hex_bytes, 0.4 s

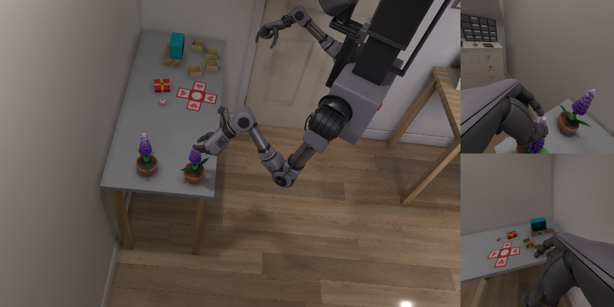R 327 1292 1658, -27 77 -58, -86 8 50, 45, tips 15 5 124, 24 87 126, 5 44 74, -11 40 66, -27 37 59. L 16 1276 963, -60 72 35, 38 -12 92, 9, tips 16 -27 124, 21 -58 126, 5 -45 63, -12 -43 56, -28 -41 51. Base. Camera 2296, 9 80 59, 99 -11 0

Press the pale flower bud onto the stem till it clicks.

8008008008008008008858008008008008008008008008008008008008008008007EA7FC819800800800FFF800800800800800800800800800800800800800800800800800800
